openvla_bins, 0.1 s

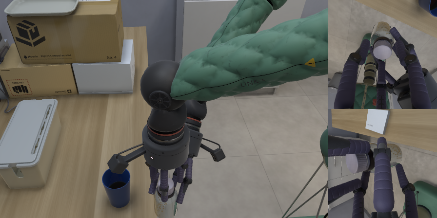R 9 185 645, -27 95 -13, -69 -10 71, 59. L 4 151 600, 1 76 65, -81 -37 45, 50. Camera 733, 0 -76 -65

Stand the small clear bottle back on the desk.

127 126 130 128 128 128 125 133 117 118 128 128 128 125
